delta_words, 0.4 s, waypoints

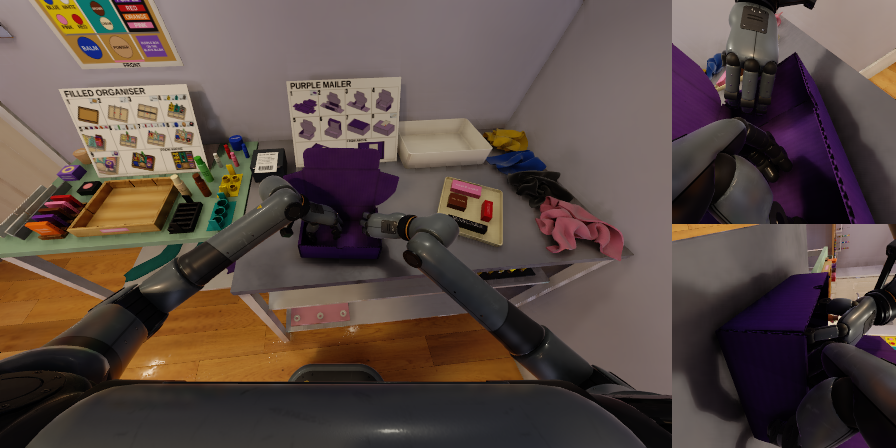R 121 549 418, 1 68 74, -100 0 2, 13, tips 17 35 122, 25 67 125, 6 63 125, -14 59 121. L -35 572 391, 0 100 1, -97 0 -25, 47, tips 17 -15 124, 26 -78 125, 6 -78 124, -15 -79 121. Base. Head 0 53. Camera 591, 0 79 61, 100 0 0

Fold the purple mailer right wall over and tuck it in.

R right 6 up 7 away 2 tipaway 0 close 13t504534483i498476491m500485493r501492496 L left 3 down 13 near 1 tipaway 0 close 3t500499500i500502500m500501500r500500500 B500500500
